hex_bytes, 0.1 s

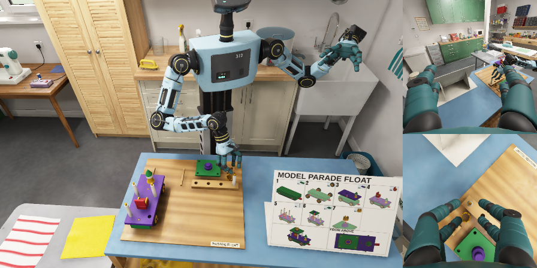R 97 816 698, 28 89 -35, -78 0 -62, 30, tips 19 -24 131, 19 23 131, -19 23 131, -19 -23 131. L 523 445 906, -58 16 -80, -80 7 59, 112, tips 19 66 131, 19 -66 131, -19 -66 131, -19 66 131. Base. Camera 945, -3 66 75, 100 4 0

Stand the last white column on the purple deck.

7D07FA86881D81E7F0C8C8008428008007AE8008007BE8008008437FF800800800800800800000800800800800800800800800800800800800800800800
